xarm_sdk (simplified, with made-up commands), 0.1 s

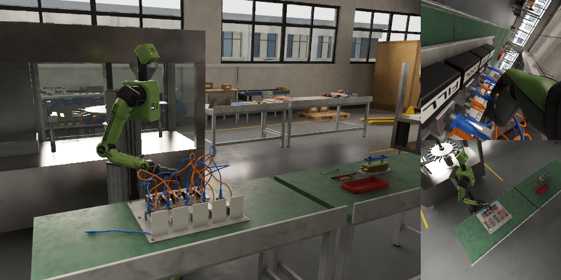R 435 -252 957, 79 -56 -24, 56 83 -6, 0, tips 19 35 106, 19 55 108, 6 45 62, -10 44 55. Base. Camera 1308 -1716 1629, -41 88 -24, 91 42 1
arm.set_servo_cartesian([435.2, -251.8, 957.2, -165.3, 75.4, 160.0])
arm.set_gripper_position(0)
arm.move_thumb(18.9, 35.2, 105.7)
arm.move_index(18.7, 55.3, 107.5)
arm.move_middle(6.3, 45.2, 62.3)
arm.move_ring(-10.2, 43.7, 55.4)
base.move(0.0, 0.0, 0.0)

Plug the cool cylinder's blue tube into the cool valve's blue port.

arm.set_servo_cartesian([435.2, -251.9, 952.1, -165.4, 75.4, 160.0])
arm.set_gripper_position(3)
arm.move_thumb(19.6, 47.2, 99.6)
arm.move_index(21.7, 42.6, 98.6)
arm.move_middle(6.3, 45.2, 62.5)
arm.move_ring(-10.1, 43.7, 54.7)
base.move(-0.2, 0.0, 0.0)
